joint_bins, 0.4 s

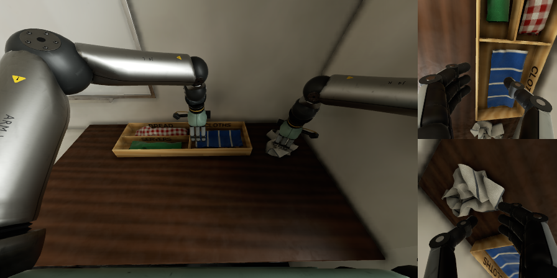R joints 119 49 -127 102 -67 -4 -10, 602 -357 131, 29 -15 -95, -81 49 -32, 34, tips 0 -26 144, 23 26 146, 0 26 146, -23 26 146. L joints 114 10 -117 82 -69 19 -17, 616 46 163, 14 0 -99, 99 1 14, 57, tips 0 38 145, 23 -36 146, 0 -36 147, -23 -36 147. Torso joints 688. Base. Head 0 46. Camera 136 -2 616, 69 0 -72, 0 -100 0

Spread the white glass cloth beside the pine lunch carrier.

117 122 124 162 125 63 201 61 128 132 127 128 125 127 128 125 127 128 125 127 128 128 128 128 128 128 128 116 128 128 128 128 128 128 128 128 128 128 128 128 128 128 128 128 128 128
